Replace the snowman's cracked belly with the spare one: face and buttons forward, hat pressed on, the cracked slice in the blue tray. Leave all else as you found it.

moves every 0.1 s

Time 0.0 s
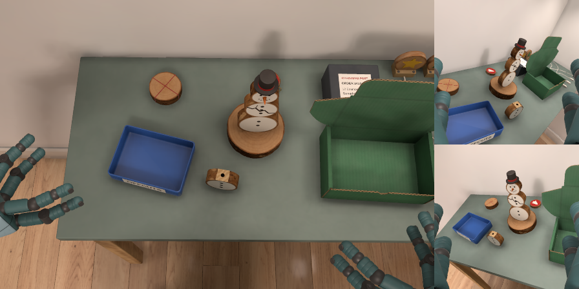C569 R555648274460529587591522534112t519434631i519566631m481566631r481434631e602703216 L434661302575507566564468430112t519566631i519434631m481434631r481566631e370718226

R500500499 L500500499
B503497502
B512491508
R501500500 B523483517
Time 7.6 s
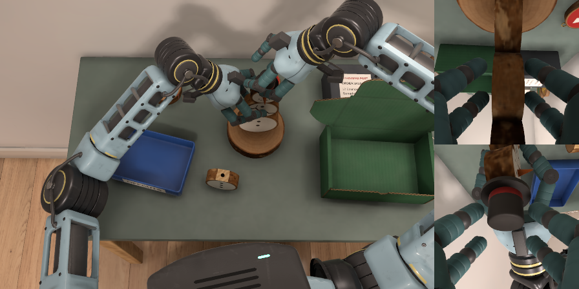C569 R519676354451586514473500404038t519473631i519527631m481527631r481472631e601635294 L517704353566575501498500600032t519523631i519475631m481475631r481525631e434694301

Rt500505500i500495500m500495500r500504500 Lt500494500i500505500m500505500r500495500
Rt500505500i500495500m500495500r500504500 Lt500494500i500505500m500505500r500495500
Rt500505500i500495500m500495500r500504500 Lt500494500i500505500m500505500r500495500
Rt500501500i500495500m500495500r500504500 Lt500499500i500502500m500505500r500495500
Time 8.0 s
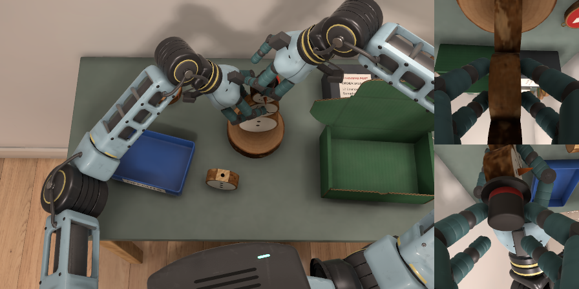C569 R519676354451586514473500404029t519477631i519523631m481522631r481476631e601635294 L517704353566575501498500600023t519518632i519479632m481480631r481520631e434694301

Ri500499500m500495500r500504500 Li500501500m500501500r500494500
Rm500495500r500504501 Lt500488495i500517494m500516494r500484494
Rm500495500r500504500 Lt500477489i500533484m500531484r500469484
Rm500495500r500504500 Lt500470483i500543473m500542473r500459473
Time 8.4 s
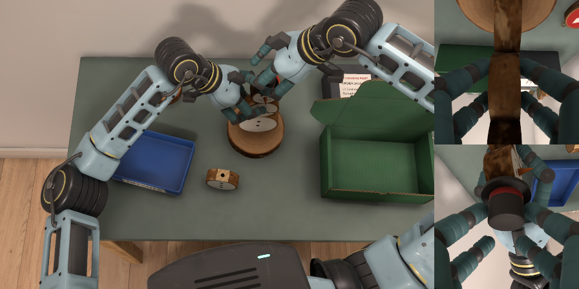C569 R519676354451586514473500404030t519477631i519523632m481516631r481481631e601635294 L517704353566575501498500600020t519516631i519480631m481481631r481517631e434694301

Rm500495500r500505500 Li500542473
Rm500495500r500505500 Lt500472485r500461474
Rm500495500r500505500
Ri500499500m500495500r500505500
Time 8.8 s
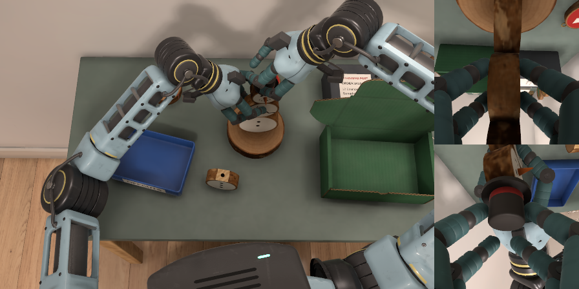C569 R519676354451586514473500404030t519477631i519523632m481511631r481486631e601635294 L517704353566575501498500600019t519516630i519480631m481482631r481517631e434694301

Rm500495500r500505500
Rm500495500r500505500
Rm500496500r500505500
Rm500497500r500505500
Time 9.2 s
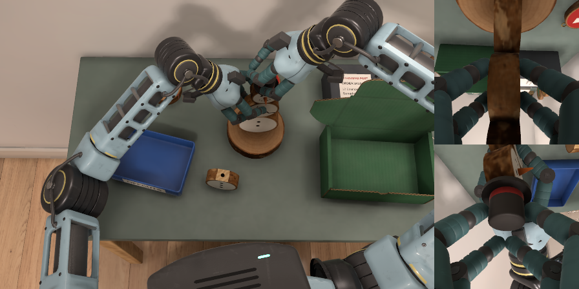C569 R519676354451586514473500404030t519477631i519523632m481506631r481491631e601635294 L517704353566575501498500600019t519516630i519480631m481482631r481517631e434694301

Rr500505500
Rt500507498i500489497m500491496r500508496
Rt500518494i500473489m500475485r500523486
Rt500527487i500460477m500464471r500535473
Rt500528486i500458474m500462468r500536470
Rt500528486i500458474r500537470
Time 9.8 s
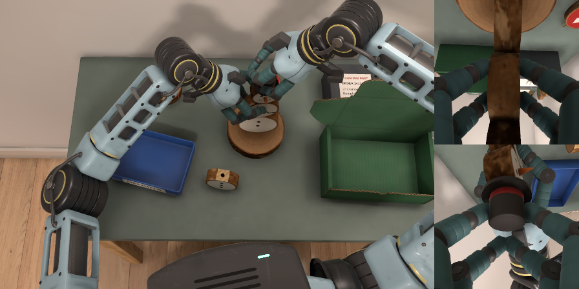C569 R519676354451586514473500404024t519480630i519521631m481504630r481494630e601635294 L517704353566575501498500600019t519516630i519480631m481482631r481517631e434694301

hold
Rr500536471
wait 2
R500497499 L499501498
R500494499 L499503499t500473486m500541473
R499491499 L499504499
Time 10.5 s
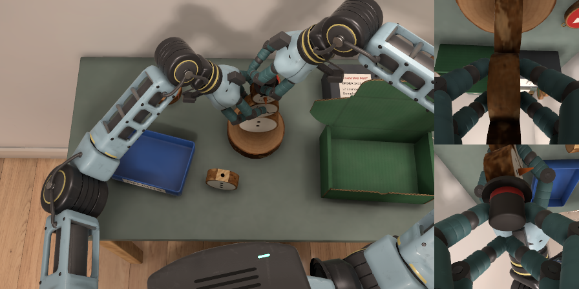C569 R519675354451586514473500404024t519480630i519521631m481504630r481494630e601635294 L517704353566575502498500600019t519516630i519480631m481482631r481517631e434694301

R500490498 L499505499
R499488499
R499486499 L499504499
R499481499 L499501499
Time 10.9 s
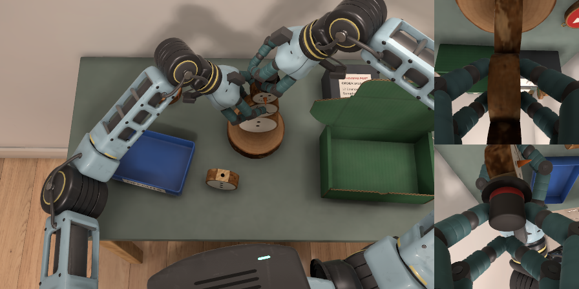C569 R519672354451586514473500404024t519480630i519521631m481504630r481494630e601634294 L517704353566575502498500600019t519516630i519481631m481482631r481517631e434694301

R499479499 L499499499
R499483499 L499498499
hold
L499499499500500500500
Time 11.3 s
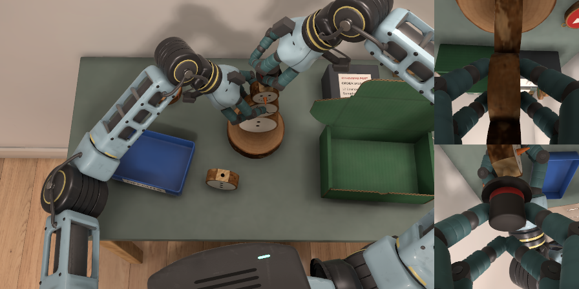C569 R519666354451586514473500404024t519480630i519521631m481504630r481494630e599633293 L517704353566575501498500600019t519516630i519481631m481482631r481517631e434694301

hold
hold
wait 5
R504504487500492500500
R508509473500484500500
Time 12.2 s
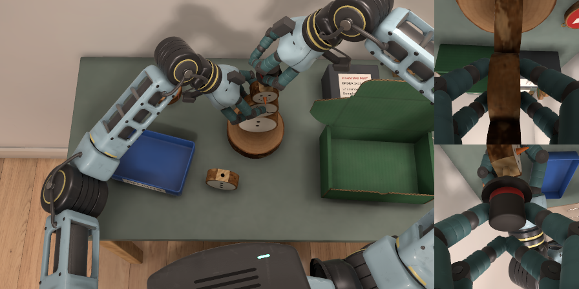C569 R519666354451586513474500403024t519480630i519521631m481504630r481494630e600633293 L517704353566575501498500600019t519516630i519481631m481482631r481517631e434694301

R506517457500477500500i500457473
R501525447500474500500 L500499498
R495535444500473500500 Lt500474487i500542473
R493543446499473500500e516522503
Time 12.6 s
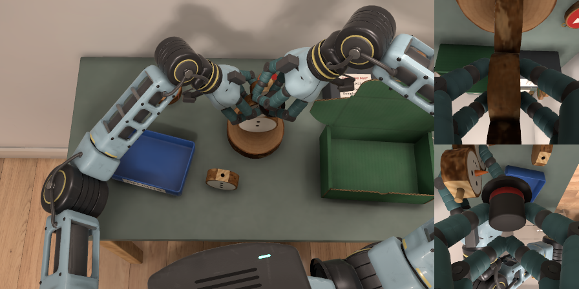C569 R520674338449586500501501400024t519480630i519521631m481504630r481494630e607639291 L517704353566575501498500600019t519516630i519481631m481482631r481517631e434694301

R495551453499474499500e513523507
R498557461499476499500
R502563471500478500500
R505566478499479500500
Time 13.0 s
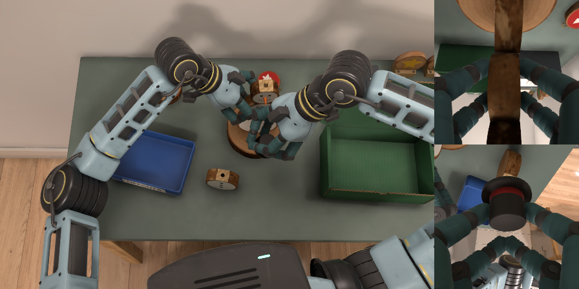C569 R519692325451586486529500404024t519480630i519521631m481504630r481494630e611647293 L517704353566575501498500600019t519516630i519481631m481482631r481517631e434693301

R506568486499481500500
R506568491500483499500
R505567495500486499500e495517519
R504564496501488500500
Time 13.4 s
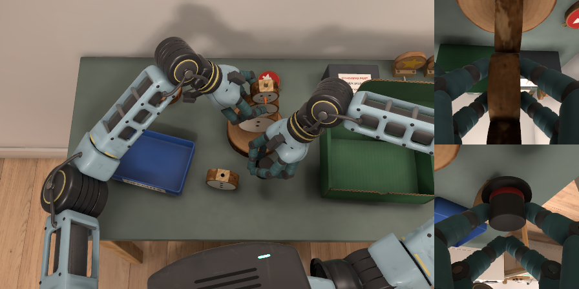C569 R521715321455586475548499412024t519480630i519521631m481504630r481494630e611653298 L517704353566575501498500600019t519516630i519481631m481482631r481517631e434693301

R503556497501491500500
R501546498501494500500t500526488
R500532499
R500521499
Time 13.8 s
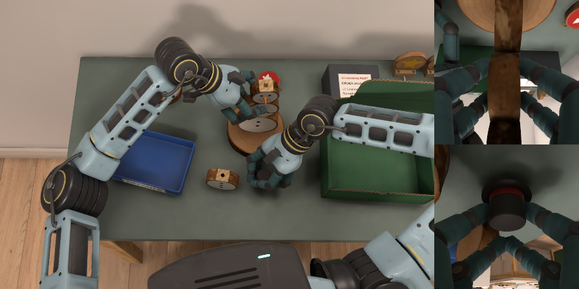C569 R522732321457586471555500416024t519480630i519521631m481504630r481494630e609657304 L517704353566575501498500600019t519516630i519481631m481482631r481517631e434694301

R500511499
hold
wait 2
R500499499
hold
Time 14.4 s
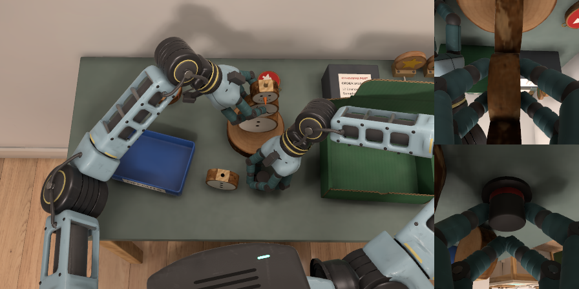C569 R522734321458586472555500416024t519480630i519521631m481504630r481494630e608657304 L517704353566575501498500600019t519516630i519481631m481482631r481517631e434694301

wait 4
Rm500464469r500535471
Rm500465469r500534471
Rt500519492i500467483m500474480r500525481
Rt500506498i500490497m500494496r500506496
Rt500499500i500501500m500505500r500495500
Rt500497500i500504500m500508501r500493501
Rt500495500i500505500m500510501r500490501
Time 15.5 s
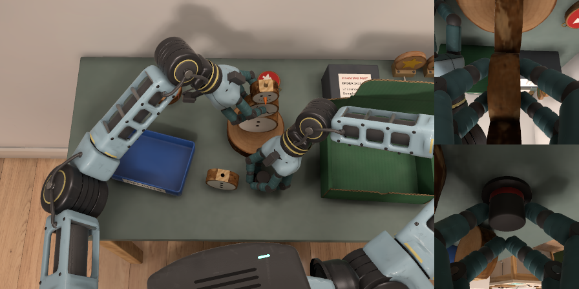C569 R522734321457586472555500416028t519478630i519523631m481506630r481492630e608657304 L517704353566575501498500600019t519516630i519481631m481482631r481517631e434694301

Rt500487501i500512500m500525501r500478501
Rt500489501i500509500m500521501
Rt500496501i500503500m500516500r500486500 Lt500475488i500542472m500541472r500461473
Rt500503500i500498500
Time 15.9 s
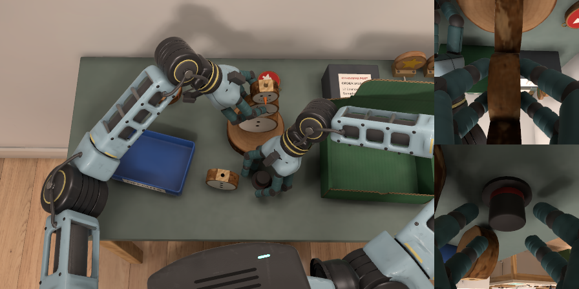C569 R522734321457586472555500416049t519467631i519532631m481528632r481471631e608657304 L517704353566575501498500600019t519516630i519481631m481482631r481517631e434694301

hold
R500497499t500501500i500499500m500502500r500498500
R502485501t500499500i500501500
R504471502500501500500r500499500
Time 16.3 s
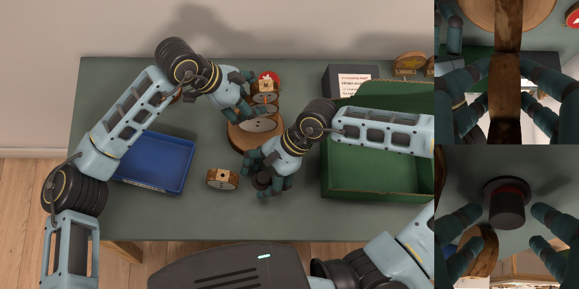C569 R522734321457586472555500416043t519470631i519530631m481531631r481469631e609657304 L517704353566575501498500600019t519516630i519481631m481482631r481517631e434694301

R504455503500506500500
R504444503500511499500m500499500r500501500
R503437502500516499500
R504434503500518499500e513494477
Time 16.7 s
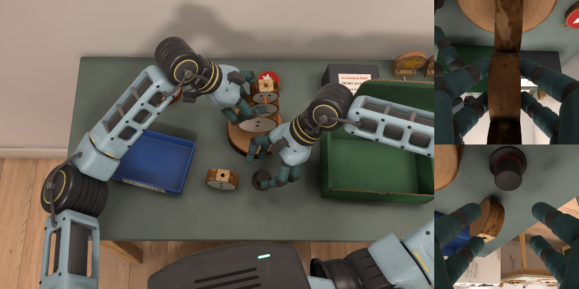C569 R524719323456586476548500412045t519469631i519531631m481531631r481469631e613654297 L517704353566575501498500600019t519516630i519481631m481482631r481517631e434694301

R508434505500518499500e512497479
R513435509500516499500
R518438514500515500500 L499499499
R520441520500515500500
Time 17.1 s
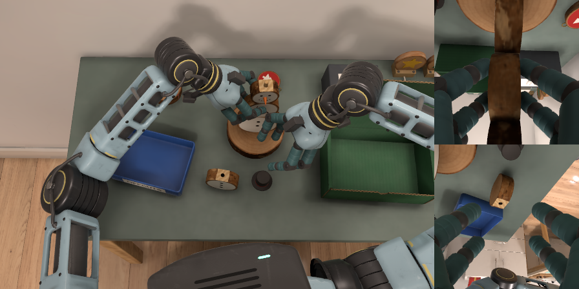C569 R527698325453587485530500405045t519469631i519531631m481531631r481469631e617653290 L517704353566575501498500600019t519516630i519481631m481482631r481517631e434694301

R520445529500515500500
R517451537500514499500
R508461547500513499500
R498473552500513499500
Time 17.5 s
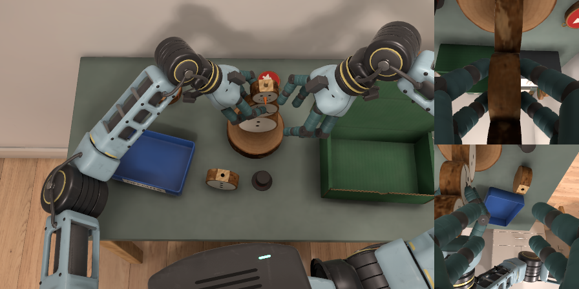C569 R534679337451587494512500401045t519469631i519531631m481531631r481469631e614648289 L517704353566575501498500600019t519516630i519481631m481482631r481517631e434693301

R489486550500511499500
R485496542501508500500e474484521
R488500526501505500500e483493516
R493501513
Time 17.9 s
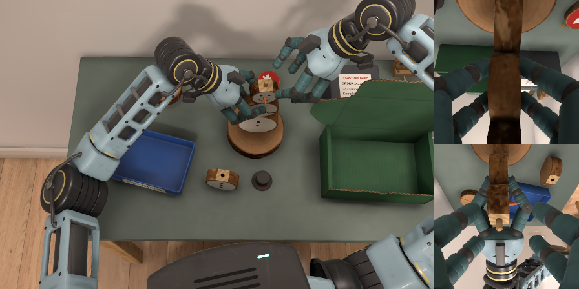C569 R530675352451587498502499400045t519469631i519531631m481531631r481469631e606641295 L517704353566575501498500600019t519516630i519481631m481482631r481517631e434694301

hold
hold
hold
R498501499t500501500i500498500m500498500r500501500
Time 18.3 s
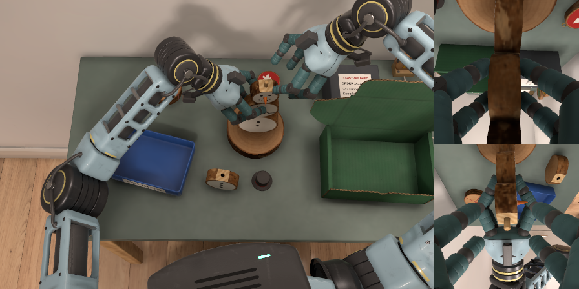C569 R530676353451587499501500400045t519469631i519531631m481531631r481469631e605641296 L517704353566575501498500600019t519516630i519481631m481482631r481517631e434694301

R494509499501498500500t500503499i500495499m500495499r500504499
R489517499501496500500t500507499i500489498m500489498r500510499
R485524499501496500500t500501500i500499500m500499500r500501500
R484526499500497500500m500502500
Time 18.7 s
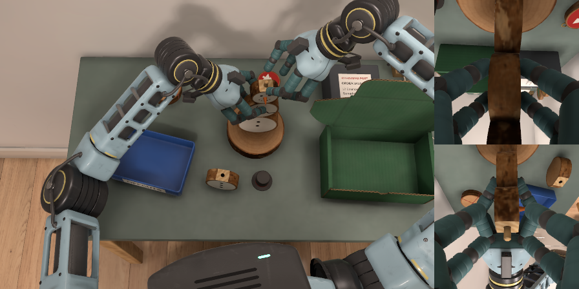C569 R527680354451587498504501400034t519474630i519524630m481524630r481475630e605641297 L517704353566575501498500600019t519516630i519481631m481482631r481517631e434694301

R485523498i500505501
R489518498
R493511498
hold
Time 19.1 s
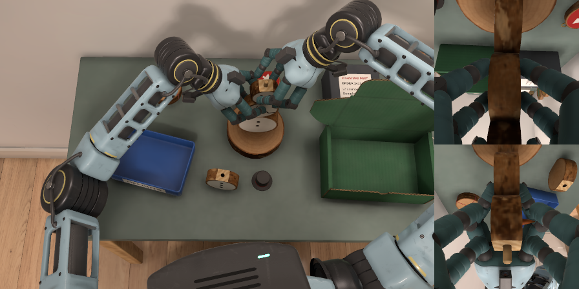C569 R523687353451587497506500400041t519472631i519529631m481528631r481472631e603642299 L517704353566575501498500600019t519516630i519481631m481482631r481517631e434694301

hold
Rt500505500i500495500m500496500r500504500
hold
Rt500505500i500495500m500495500r500504500
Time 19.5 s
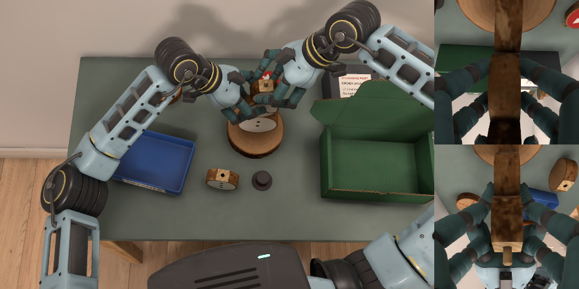C569 R523688354451587498505500400033t519476631i519525631m481526631r481474631e603642299 L517704353566575501498500600019t519516630i519481631m481482631r481517631e434694301

Rt500505500i500495500m500496500r500504500
Rt500505500i500495500m500496500r500504500
Rt500505500i500495500m500496500r500504500
Rt500505500i500495500m500496500r500504500
